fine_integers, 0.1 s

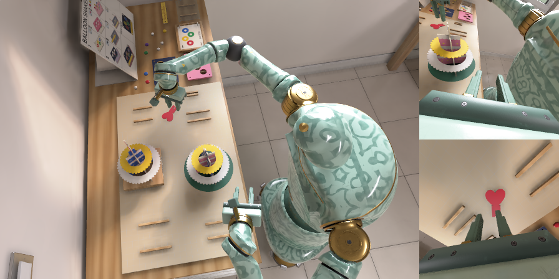R 567 -394 63, 0 1 -100, 85 -53 -1, 29. L 375 34 166, -28 -82 -50, -96 26 11, 33. Base. Camera 499 306 1128, -4 -44 -90, -99 16 -3
56695,-39438,6308,-27361,-15185,-36,2872,37510,3360,16565,13677,-16742,6682,3311,0,0,0

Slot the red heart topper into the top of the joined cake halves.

57739,-40731,4738,-28309,-13521,-83,2872,37516,3384,16560,13670,-16738,6677,3311,17,-7,0
